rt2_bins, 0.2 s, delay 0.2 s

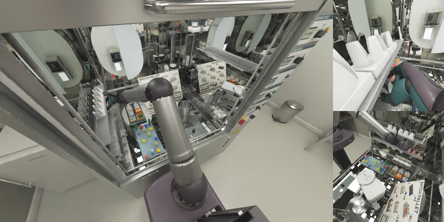R 725 268 233, 7 66 -75, 99 4 13, 28, tips 14 17 124, 15 77 125, 6 43 74, -10 40 66, -21 39 60. Base. Camera 17 121 784, 63 -29 -72, -42 -91 0

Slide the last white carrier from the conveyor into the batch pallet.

0 128 128 128 128 128 128 179 128 128 128 128 128 128 128 128 128 128 128 128 128 128 128 128 128 128
